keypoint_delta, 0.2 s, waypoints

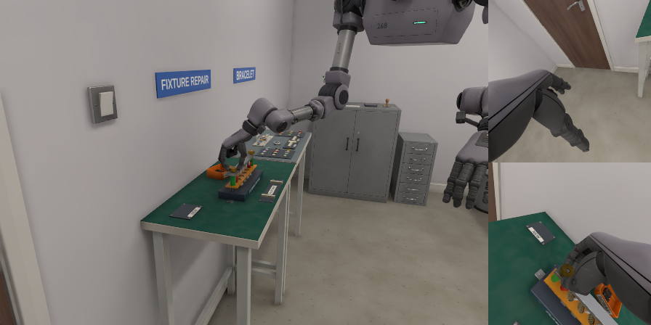R -35 356 1066, 1 100 0, -100 1 1, 21, tips 14 29 124, 22 66 125, 5 65 124, -12 41 58, -27 38 53. L 482 270 645, 0 100 0, 79 0 62, 96, tips 15 12 123, 26 -105 124, 5 -106 125, -16 -106 122, -40 -102 103. Base. Camera 476, 0 30 95, 100 -1 0

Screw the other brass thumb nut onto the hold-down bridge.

R500500497480500491515500513t504513497i499494499m500496499r500500500l500500498 L500500500499500500499500500 B500500500
